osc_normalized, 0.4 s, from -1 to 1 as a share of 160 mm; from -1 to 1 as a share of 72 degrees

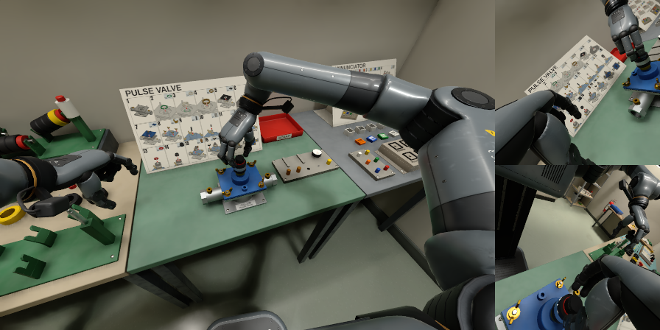R 515 -39 182, 2 -1 -100, -57 82 -2, 38, tips 16 20 123, 26 74 125, 6 74 124, -13 40 67. L 418 242 219, 19 -5 -98, -95 24 -19, 46, tips 17 -4 124, 27 -89 125, 6 -44 75, -13 -40 66. Base. Head -8 45. Camera 131 -10 535, 70 -10 -71, -14 -99 0

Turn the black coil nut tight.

[0.013, 0.001, -0.003, 0.000, 0.000, 0.000, 0.29, 0.006, 0.026, 0.000, -0.002, -0.020, 0.002, 0.000, -0.022, 0.000, 0.000, 0.000, 0.000, 0.000, 0.000, 0.000, 0.000, 0.000, 0.000, 0.03, 0.000, 0.000, 0.000, 0.000, 0.000, 0.000, 0.000, 0.000, 0.000, 0.000, 0.000, 0.000, 0.000, 0.000, 0.000, 0.000, 0.000]
